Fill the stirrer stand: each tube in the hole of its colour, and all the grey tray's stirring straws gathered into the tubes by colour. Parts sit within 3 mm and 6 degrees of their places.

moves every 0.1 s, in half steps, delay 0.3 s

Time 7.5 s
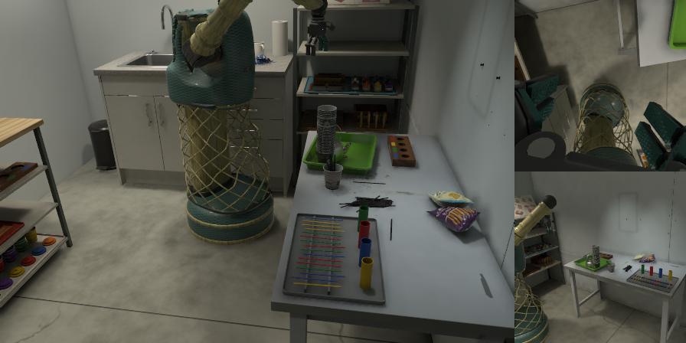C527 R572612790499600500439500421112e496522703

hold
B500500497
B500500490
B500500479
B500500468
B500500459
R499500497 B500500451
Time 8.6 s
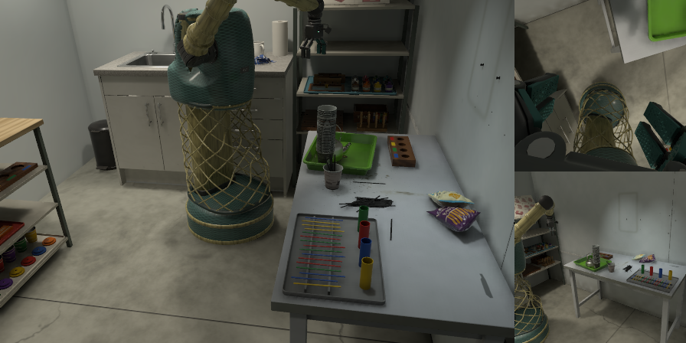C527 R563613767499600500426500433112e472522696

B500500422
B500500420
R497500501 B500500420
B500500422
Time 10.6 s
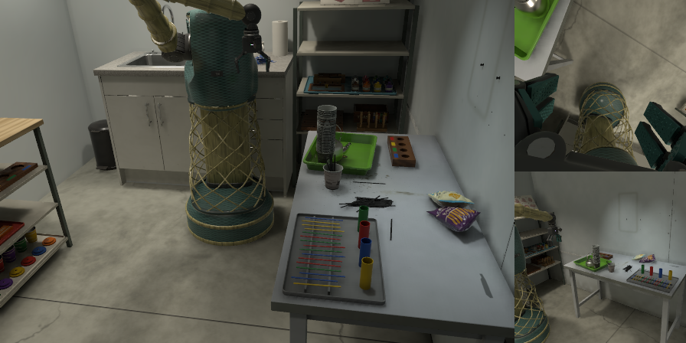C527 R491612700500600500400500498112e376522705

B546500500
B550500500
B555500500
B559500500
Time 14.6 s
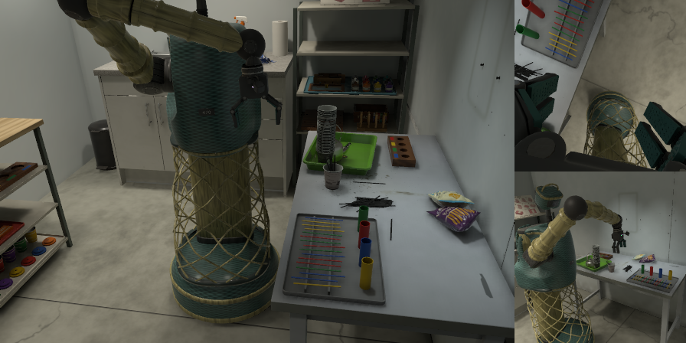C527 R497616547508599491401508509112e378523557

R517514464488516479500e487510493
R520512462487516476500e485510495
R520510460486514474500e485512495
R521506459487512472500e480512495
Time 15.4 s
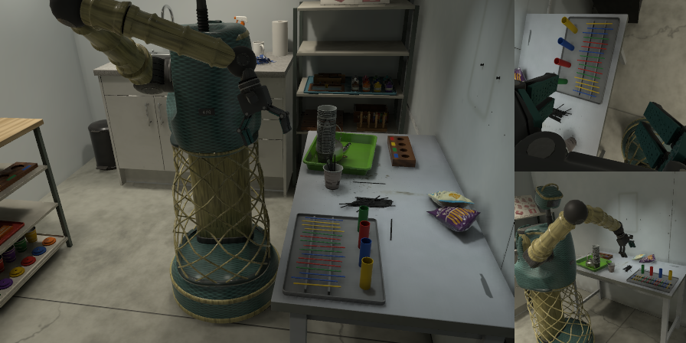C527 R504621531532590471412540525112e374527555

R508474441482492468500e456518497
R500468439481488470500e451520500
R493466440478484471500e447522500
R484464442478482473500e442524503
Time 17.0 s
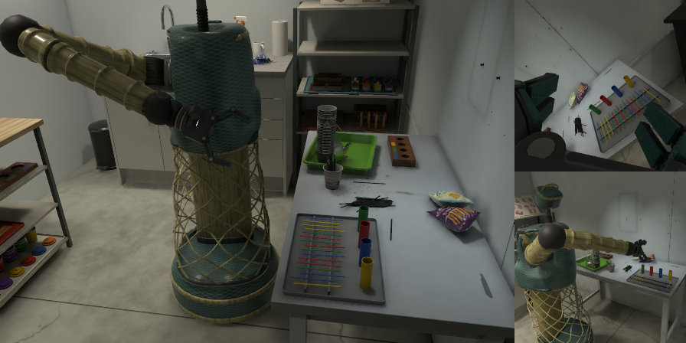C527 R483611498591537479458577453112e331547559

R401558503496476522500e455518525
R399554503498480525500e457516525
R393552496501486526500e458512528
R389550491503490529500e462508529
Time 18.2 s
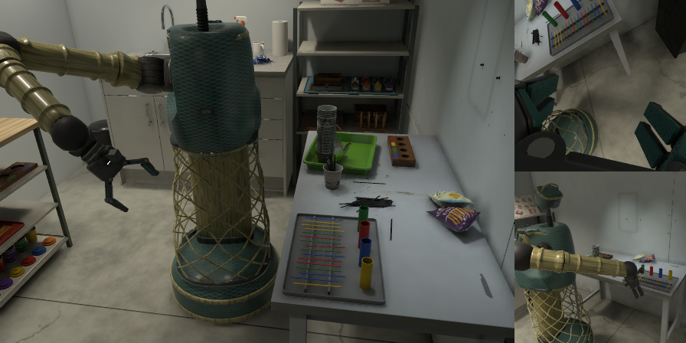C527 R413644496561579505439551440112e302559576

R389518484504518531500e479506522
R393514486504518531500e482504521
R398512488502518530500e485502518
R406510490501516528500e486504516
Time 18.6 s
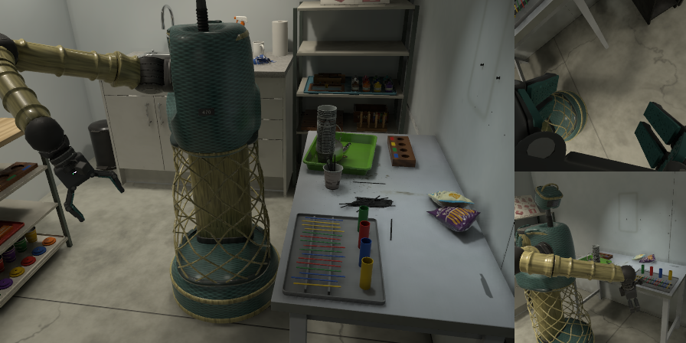C527 R384650492538592503420534451112e295562583

R414506491501516526500e489502513
R422502494501516522500e489504513
R430500494500514519500e488504515
R440500496500512519500e492502510
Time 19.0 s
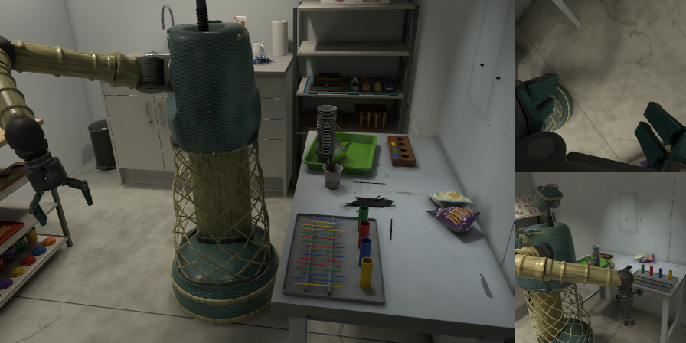C527 R364653490521598501410519460112e292563587

R450500497500512517500e495500507
R460498499500510513500e495500507
R468498499499506510500e495500507
R477498500500504506500e497502503
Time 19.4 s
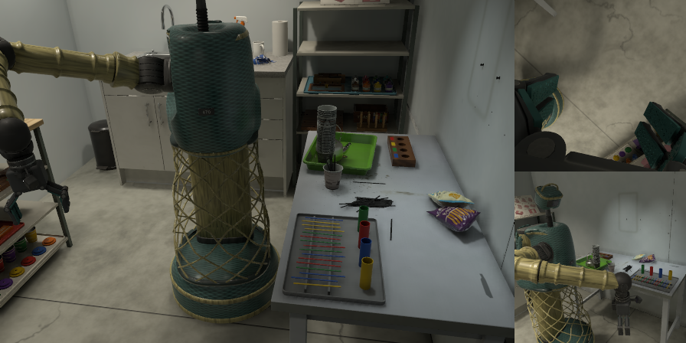C527 R349654489507600500405507470112e289564590

R487498500501504504500
hold
hold
hold
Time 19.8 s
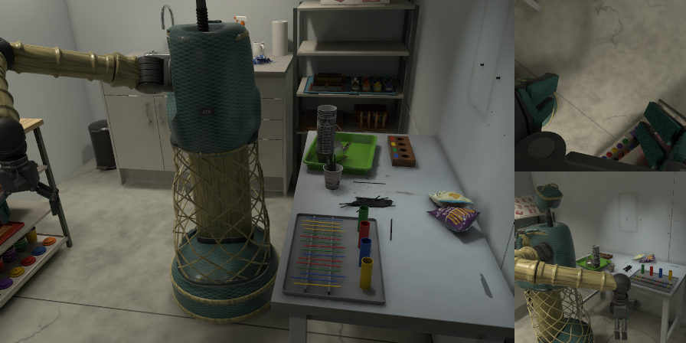C527 R342654489500600500403500475112e288565592

R502500501
hold
hold
hold
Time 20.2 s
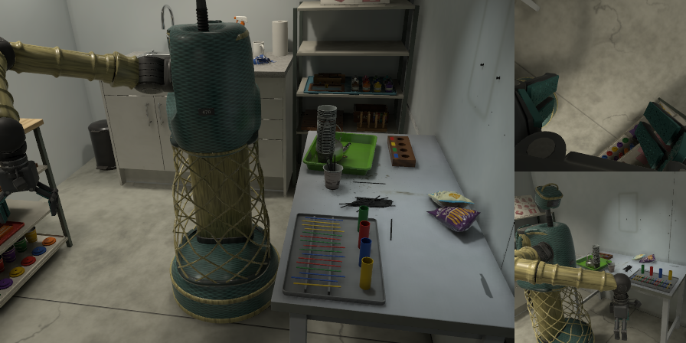C527 R342654489500600500403500475112e288565592

R502498501
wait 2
B500500501
B500500506
R503498499 B500500515
B500500524
R507500498 B500500533
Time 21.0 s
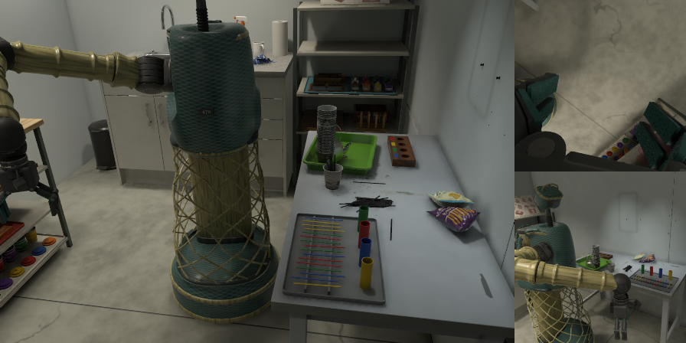C527 R343654488500600500403500475112e288565591

B500500541
B500500548
B500500554
R502498501 B500500561
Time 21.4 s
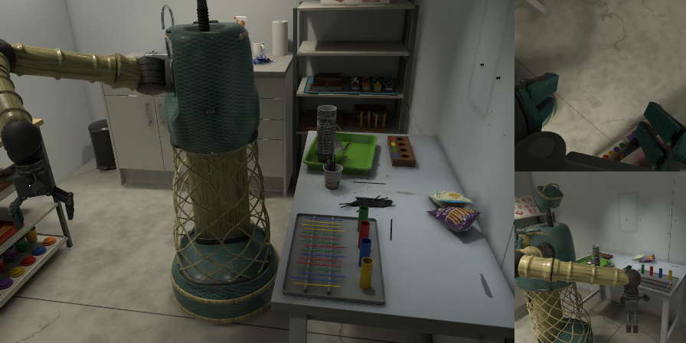C527 R359654481500600500406500467112e294564581

R504498499 B500500567
B500500573
B500500577
B500500579
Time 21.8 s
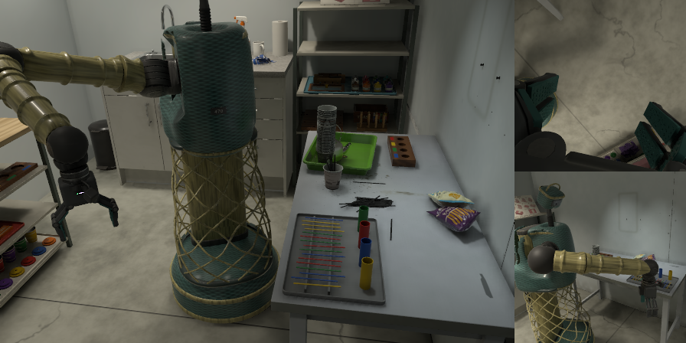C527 R394654469500600500412500452112e312564557

R501498503 B500500581
B500500582
B500500583
B500500582
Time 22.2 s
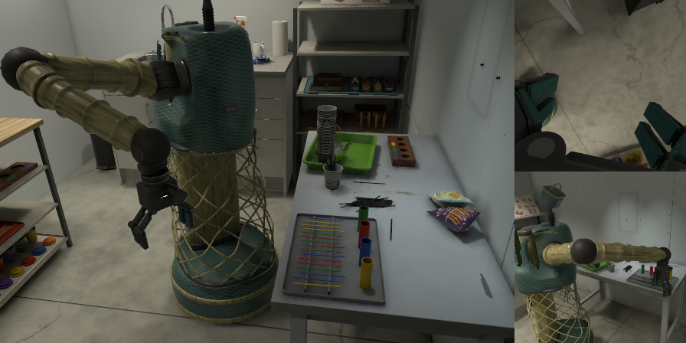C527 R444654462500600500426500433112e344564530

B500500579
B500500577
B500500574
B500500570
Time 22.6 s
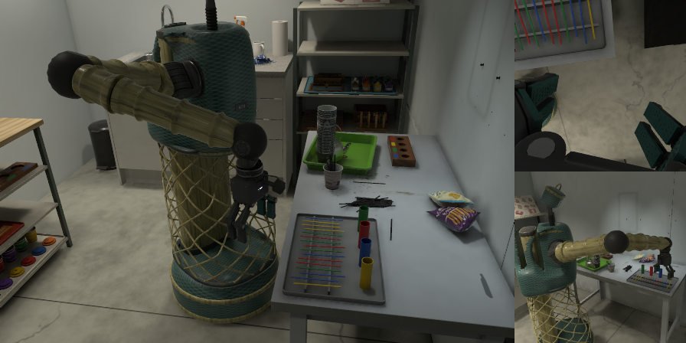C527 R498654468500600500445500416112e384564509

B500500564
B500500557
B500500550
R498498499 B500500544
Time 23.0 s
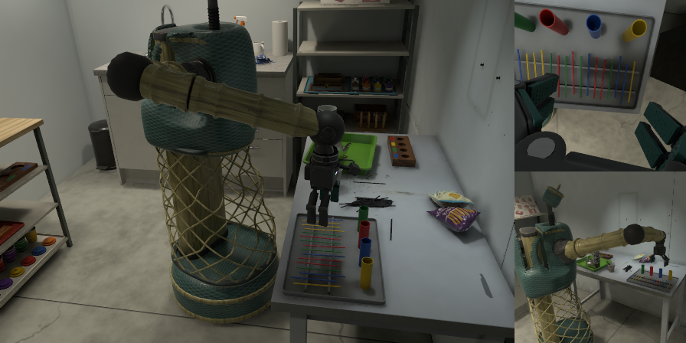C527 R542654484500600500464500407112e423564499

R498498499 B500500535
B500500527
R496498501 B500500518
B500500509
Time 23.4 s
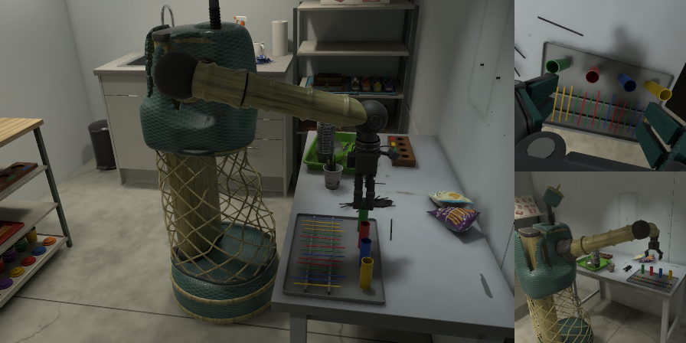C527 R572654501500600500479500402112e456564498

R496500499
hold
hold
hold
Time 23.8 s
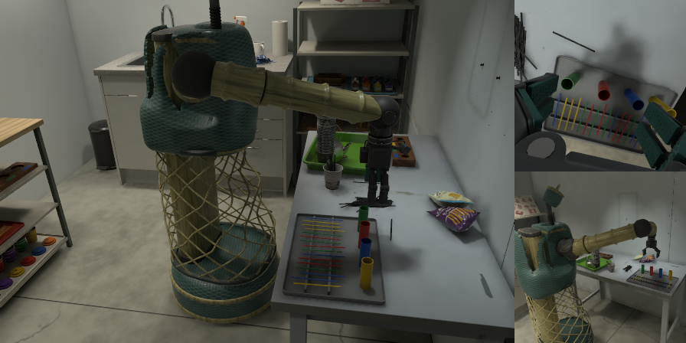C527 R577654505500600500483500401112e461564498

R494518498500500500460
R487538495500500500460
R484550492500502500460
R484548492500502500460
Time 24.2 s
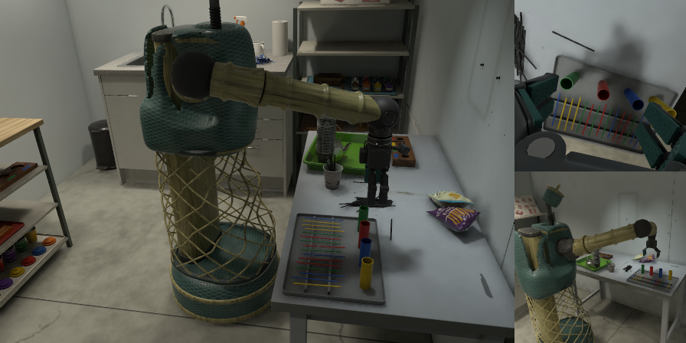C527 R577654505500600500483500401112e461564498

R483546494500500500473e492522493
R487544495e492522493
R489550496e500524494
R494554498
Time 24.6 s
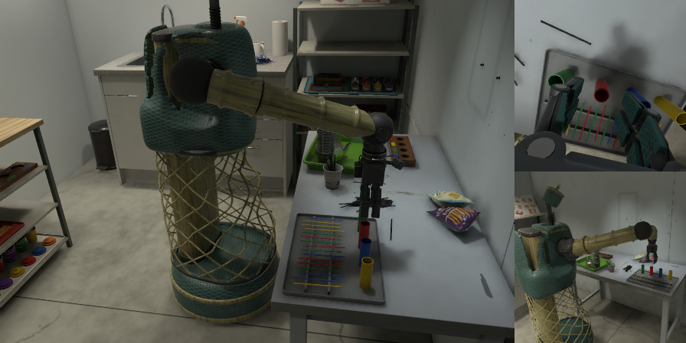C527 R573666503500600500482500402047e459569496

R497552501
R499544502
R499528502
hold
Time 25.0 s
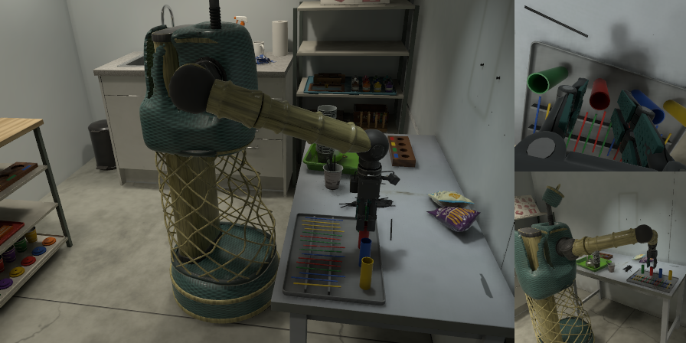C527 R571677502500600500482500402046e461573495

hold
hold
hold
R502498501500500500479
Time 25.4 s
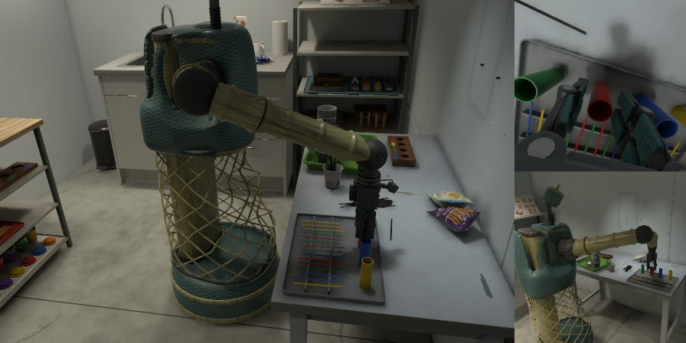C527 R571681502500600500482500402046e462574495

hold
hold
hold
R500498500
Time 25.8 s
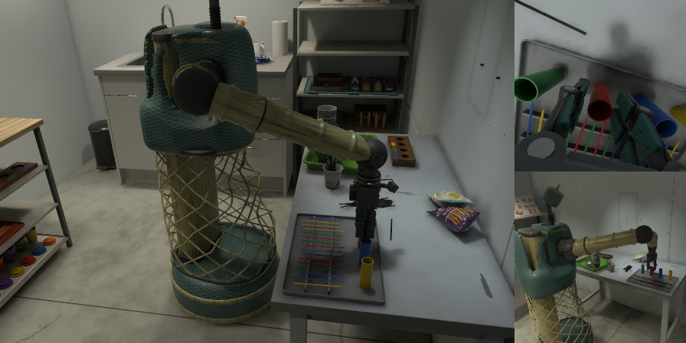C527 R571681502500600500482500402034e462574495

R500486500
R497470503
R488454511e473488499
R481446519e465488498
R481438531e468486499
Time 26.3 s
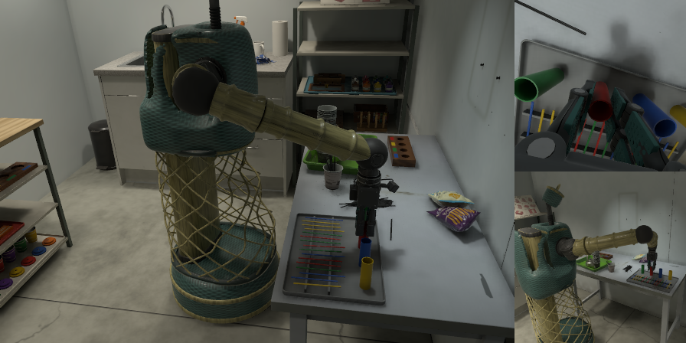C527 R571680502500600500482500402026e461573495

R485438548
R494440566
R500444578500502500500
R509450590e519470511
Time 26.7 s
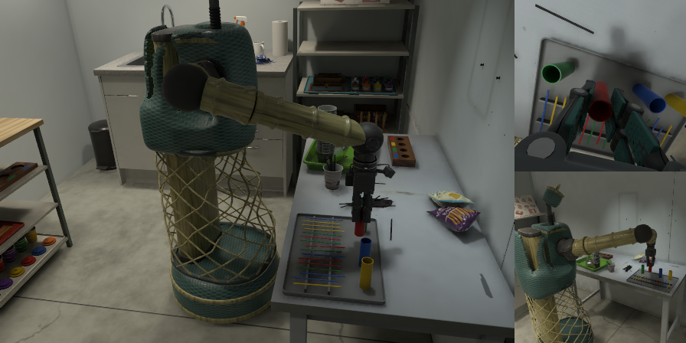C527 R568669506500600500482500402026e455571495

R516456599e535468514
R523464603e548464519
R527470603e556464522
R529472604e562466524
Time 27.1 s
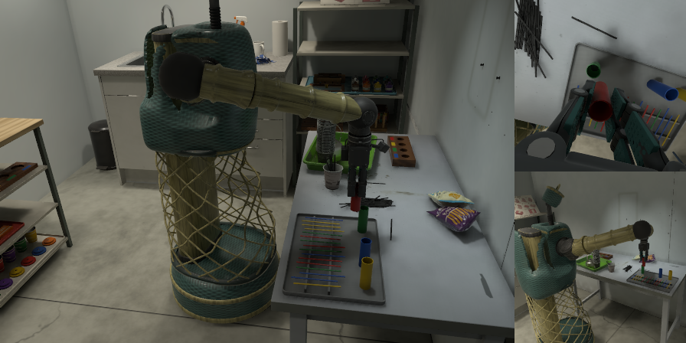C527 R568656525501600500481500402026e457562498

R531478606e567466528
R533482605e572468531
R537486606e577472535
R539488605e579472540
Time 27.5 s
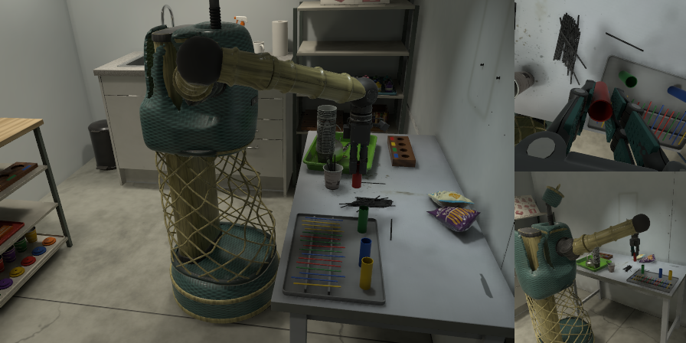C527 R574649547500600500481500402026e470554503

R539490605e580472545
R540492603e581476547
R541494601e580480549
R541496601e581482554
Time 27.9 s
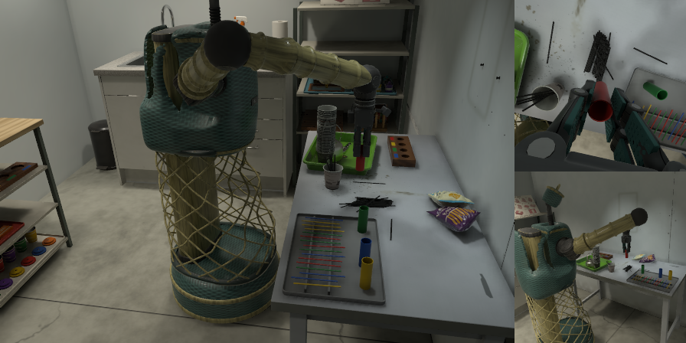C527 R581647567500600499481499402026e483549510

R543498602e581486558
R543500602e579490559
R545500601e577492563
R544500598e573494564
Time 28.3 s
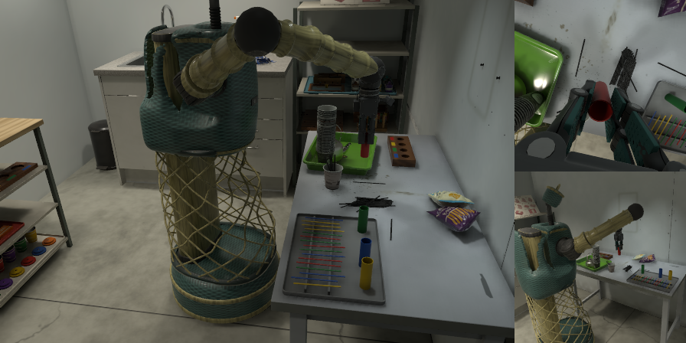C527 R591645592500600499481499402026e506543524

R545502596e574500568
R546506599e573504570
R550506600e571506576
R548510598e566508576
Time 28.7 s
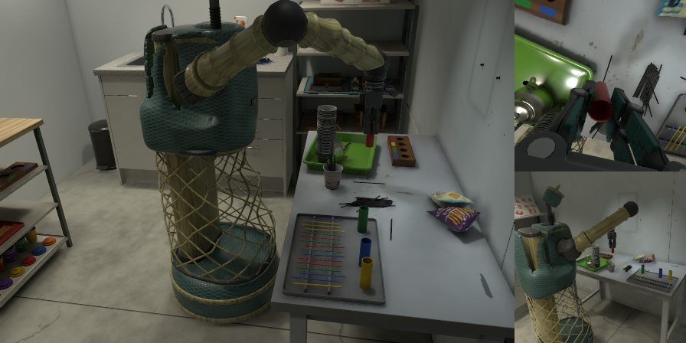C527 R600645611500600499481499402026e519542535

R548510598e564512578
R551510596e563516579
R552514594e561520581
R554516593e556524581
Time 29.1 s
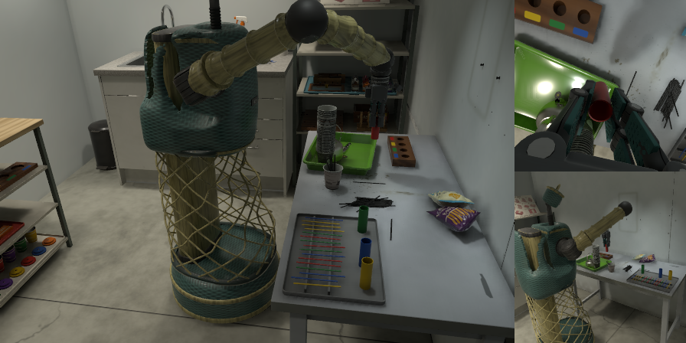C527 R612647635500600499481499402026e538543556

R555518591e554528582
R555520591e551534584
R558522588e548536587
R561526587e545544588
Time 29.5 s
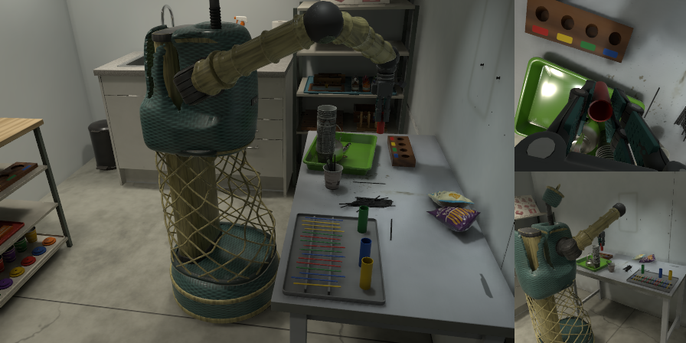C527 R622650653500600499481499402026e548547570

R564528584e543548589
R565534576
R563538567501500498500
R559540550
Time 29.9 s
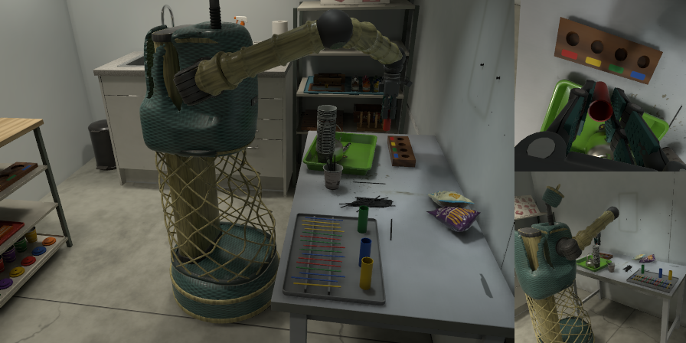C527 R634654672500600499481499402026e559556589

R554540534e521558554
R545536518501500498500
R533530507
R519516500
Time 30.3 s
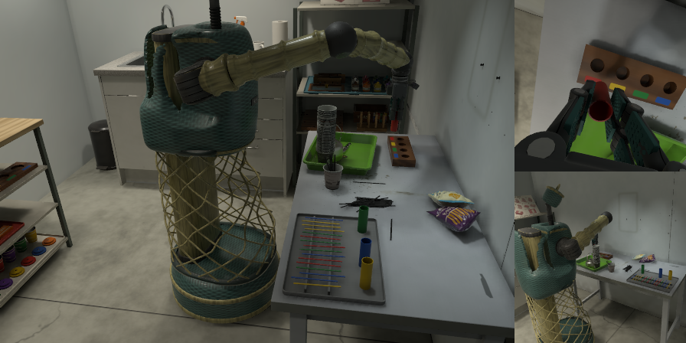C527 R649663688499600499481499402026e567571611

hold
hold
hold
R501500498
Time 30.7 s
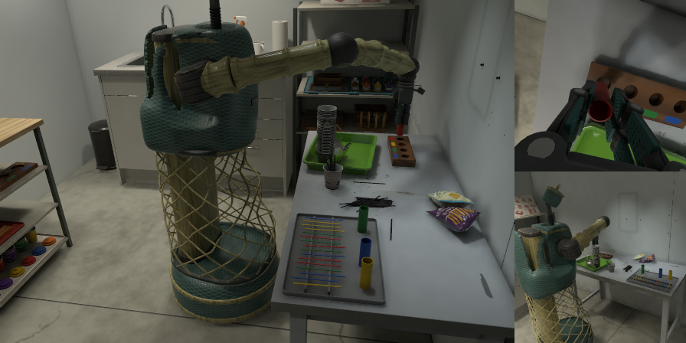C527 R655669690500600500481500402026e569576615

hold
R499500497
R499500497
hold
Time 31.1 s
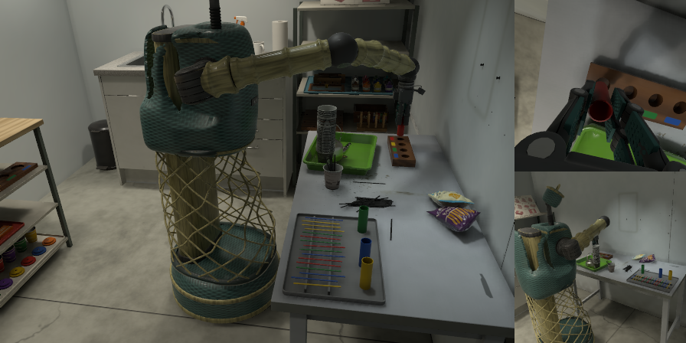C527 R655669690500600500481500402026e569576614

hold
R504510495
R505520491
R504526495
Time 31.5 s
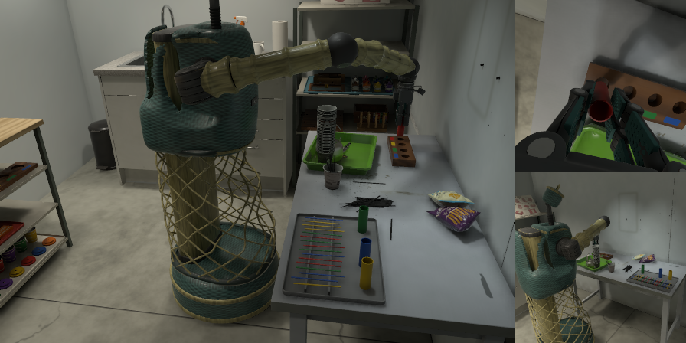C527 R655669690500600500481500402026e569575614

R503526499
R500530500
R500532500e504524499
R500522500
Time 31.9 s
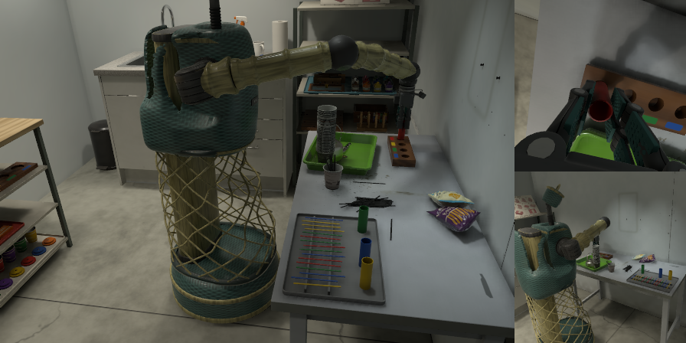C527 R656673688500600500481500402026e569578614

hold
hold
hold
hold
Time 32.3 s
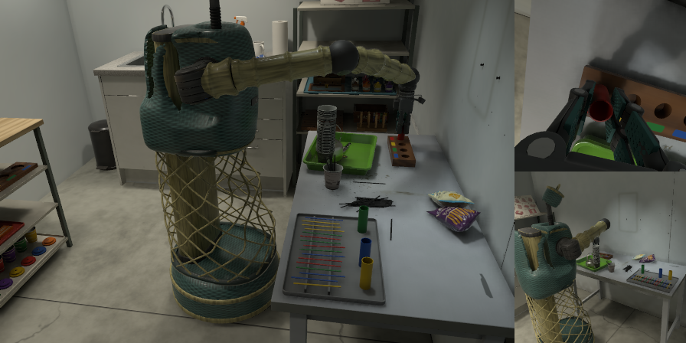C527 R656679688500600500481500402026e570582614

hold
hold
hold
R499500502500500500520
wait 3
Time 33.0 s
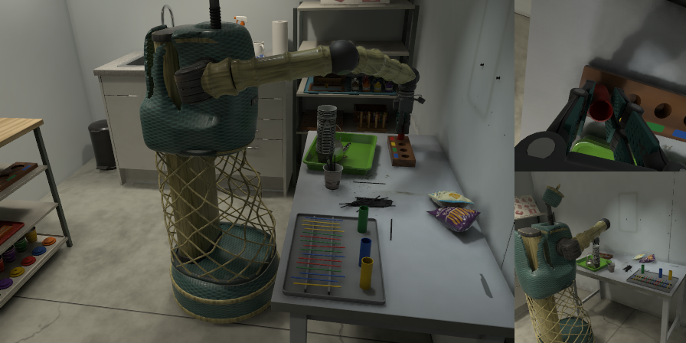C527 R656679689500600500481500402031e570582614

R498492499
R498478499
R500464500
R500452500
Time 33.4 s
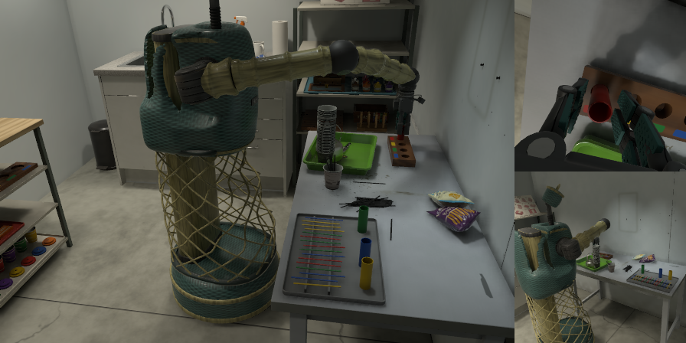C527 R656678689500600500481500402046e570581614

R496456492
R491468478e494480470
R483482458
R477488439
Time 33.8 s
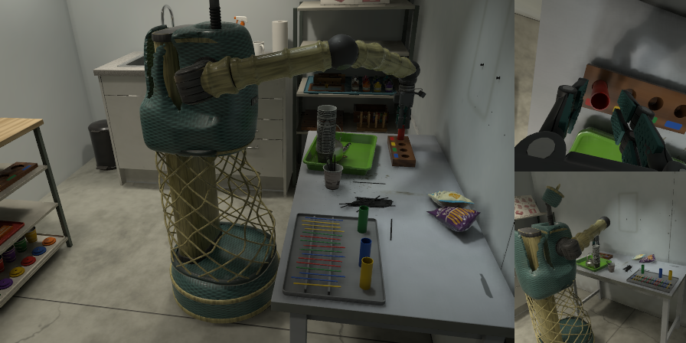C527 R656670689500600500481500402046e569577614

R468486423
R462486408e475466409
R459488399e469470400
R459492394e465472401
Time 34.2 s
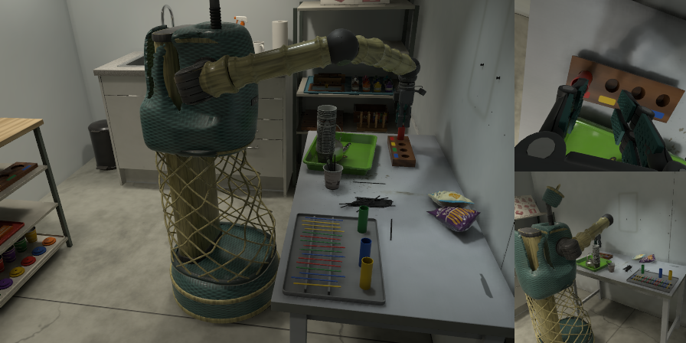C527 R651666678500600500481500402046e567571605

R457492394e463474406
R459492394e458476409
R459494392e455480410
R457496392e452482413
